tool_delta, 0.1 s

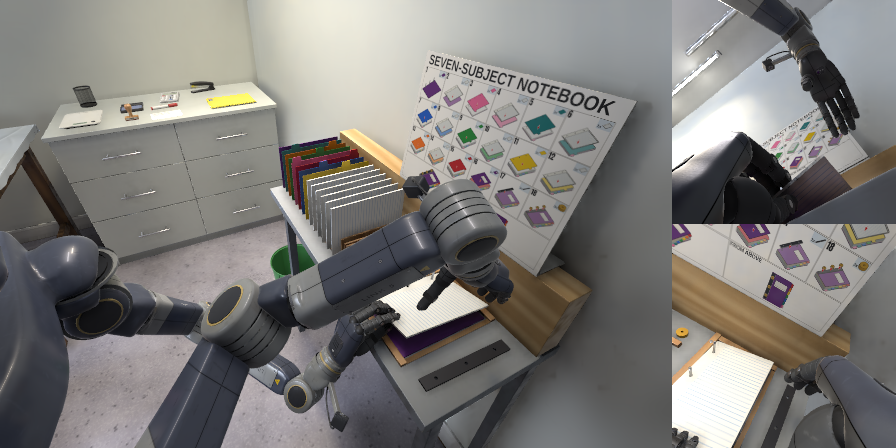R 185 414 367, -18 97 14, 89 10 43, 96, tips 15 -12 123, 21 106 124, 4 106 125, -13 107 122, -28 104 102. L 108 550 423, 90 -11 42, 13 99 -2, 0, tips 15 -42 124, 20 -56 126, 3 -54 125, -13 -52 122, -27 -55 108. Base. Camera 594, 0 60 80, 100 1 0

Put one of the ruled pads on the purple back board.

R500500500 L500506500489501492500t496482492i500515494m501506497r500502499l500500500 B500500500
